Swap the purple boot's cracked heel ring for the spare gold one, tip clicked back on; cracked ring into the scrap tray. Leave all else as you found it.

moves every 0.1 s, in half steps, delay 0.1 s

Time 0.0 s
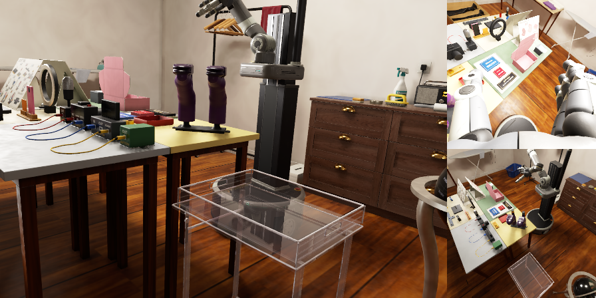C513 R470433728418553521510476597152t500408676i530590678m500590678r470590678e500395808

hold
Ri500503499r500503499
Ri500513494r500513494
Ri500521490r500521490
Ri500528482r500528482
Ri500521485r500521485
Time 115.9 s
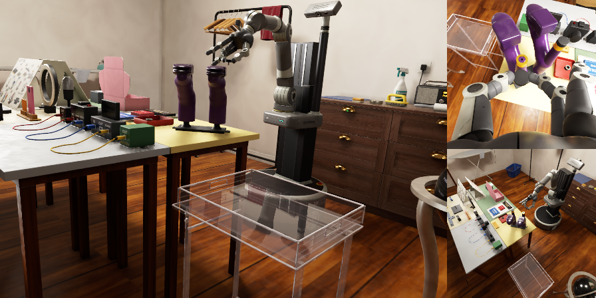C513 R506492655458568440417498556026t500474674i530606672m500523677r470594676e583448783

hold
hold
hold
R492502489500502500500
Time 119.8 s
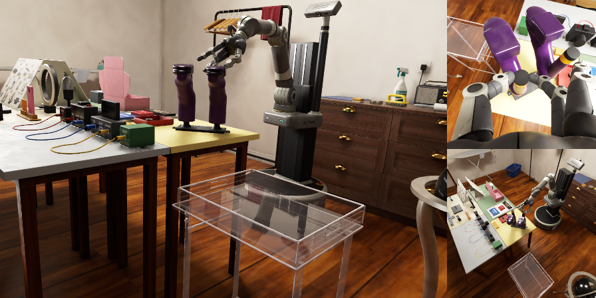C513 R497499643457568440417498556026t500474674i530607671m500524677r470594676e575454771

Rt500497499i500499500m500503499
R500500500t500496500m500503500
R501492503t500486500i500508495m500514500r500515492
R503478506t500479501i500512492m500519501r500520489
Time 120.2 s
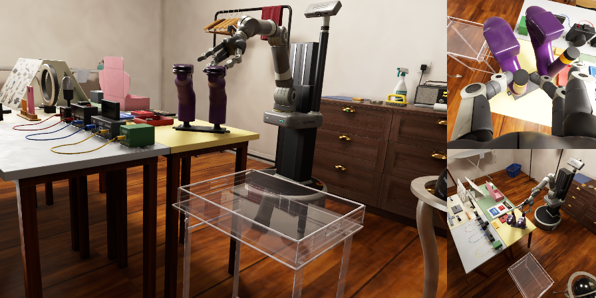C513 R497499644457568440417498556034t500470675i530601675m500527677r470594676e575454771

R509462512t500484501i500520486r500522486
R514450519i500513490r500517488
R522438530i500508494r500512491
R526432540i500505496
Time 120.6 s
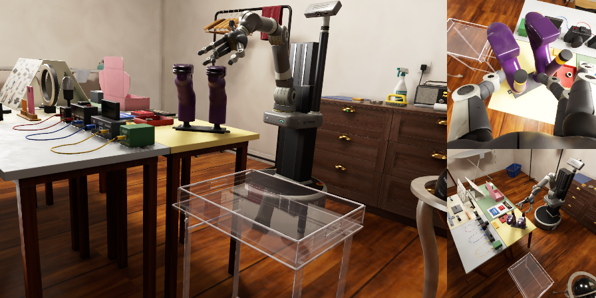C513 R499490647457568440417498556068t500453676i530616664m500545678r470618662e578452775

R529434543i500505496r500504497
R528444541i500505496
R522458530503500499500i500505495r500501499
R515472522
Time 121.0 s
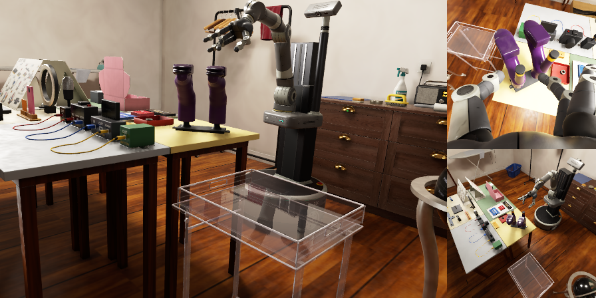C513 R505477656457568440417498556069t500453676i530621661m500545678r470624657e583448782

R508488511i500504496
Rr500502498
hold
hold
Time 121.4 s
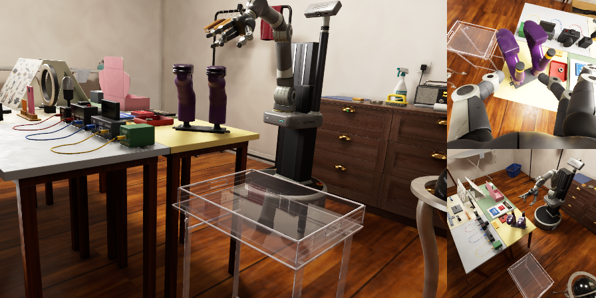C513 R507475658457568441417497556069t500452676i530620661m500545678r470623659e584448783

hold
Ri500505496
hold
hold
Ri500501499
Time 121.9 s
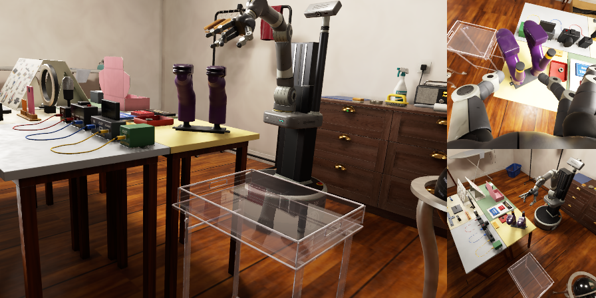C513 R507475658457568441417497556069t500452676i530624658m500545678r470623659e584448783

hold
hold
hold
hold
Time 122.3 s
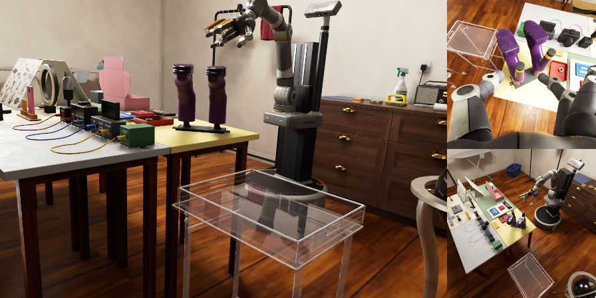C513 R507475658457568441417497556069t500452676i530625657m500545678r470623659e584448783

hold
hold
hold
